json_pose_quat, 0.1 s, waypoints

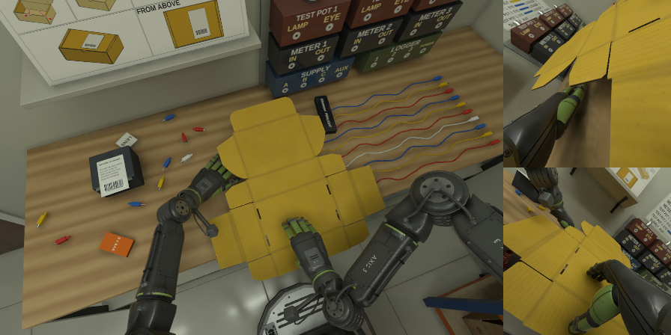R 382 30 805, 38 0 -92, 92 1 38, 92, tips 15 -7 124, 21 100 125, 4 100 125, -12 101 122, -28 101 104. L 632 181 765, 30 -11 -95, -49 83 -25, 29, tips 56 -104 74, 27 -143 97, 4 -153 102, -18 -145 97, -40 -124 84. Base. Camera 309 168 1539, 41 -13 -90, -34 -94 -1
{"right": {"position": [0.382, 0.030, 0.805], "rotation": [0.139, 0.690, 0.697, 0.135], "gripper": 0.092, "thumb": [0.015, -0.007, 0.124], "index": [0.021, 0.100, 0.125], "middle": [0.004, 0.100, 0.125], "ring": [-0.012, 0.101, 0.122], "little": [-0.028, 0.101, 0.104]}, "left": {"position": [0.632, 0.181, 0.765], "rotation": [0.132, -0.271, 0.949, -0.097], "gripper": 0.029, "thumb": [0.056, -0.104, 0.074], "index": [0.027, -0.143, 0.097], "middle": [0.004, -0.153, 0.102], "ring": [-0.018, -0.145, 0.097], "little": [-0.040, -0.124, 0.084]}, "base": [0.000, 0.000, 0.000]}

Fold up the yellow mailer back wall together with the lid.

{"right": {"position": [0.383, 0.031, 0.805], "rotation": [0.140, 0.690, 0.697, 0.135], "thumb": [0.015, -0.006, 0.124], "index": [0.021, 0.101, 0.125], "ring": [-0.013, 0.100, 0.122]}, "left": {"position": [0.636, 0.155, 0.765], "rotation": [0.132, -0.270, 0.949, -0.096], "thumb": [0.054, -0.104, 0.075], "middle": [0.004, -0.153, 0.103], "ring": [-0.018, -0.144, 0.098], "little": [-0.040, -0.125, 0.084]}}
